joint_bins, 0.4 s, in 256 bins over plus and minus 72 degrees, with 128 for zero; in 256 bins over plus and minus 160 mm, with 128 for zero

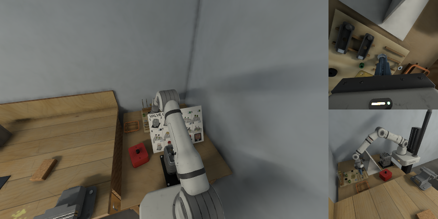R joints -4 60 73 17 51 136, 708 92 41, -6 23 -97, -59 78 22, 0. Torso joints 523. Base. Camera 7 132 785, 75 -16 -64, -21 -98 0

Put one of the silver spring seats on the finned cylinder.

128 128 128 128 128 128 79 128 128 128 128
